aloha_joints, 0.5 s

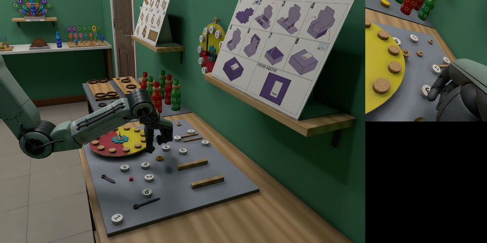R joints 55 19 98 31 -95 -50, 480 -371 59, 0 0 -100, 100 8 0, 21, tips 22 28 129, 22 84 131, 8 53 90, -13 48 80. Torso joints 605. Base. Camera -303 -932 610, 79 45 -42, 51 -86 2
[0.961, 0.327, 1.717, 0.547, -1.664, -0.877, 0.18, 0.022, 0.028, 0.129, 0.022, 0.084, 0.131, 0.008, 0.053, 0.090, -0.013, 0.048, 0.080, 0.605, 0.000, 0.000, 0.000]

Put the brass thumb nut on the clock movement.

[0.996, 0.409, 1.558, 0.601, -1.689, -1.064, 0.18, 0.022, 0.028, 0.128, 0.023, 0.084, 0.131, 0.008, 0.052, 0.089, -0.013, 0.048, 0.079, 0.605, 0.000, 0.000, 0.000]
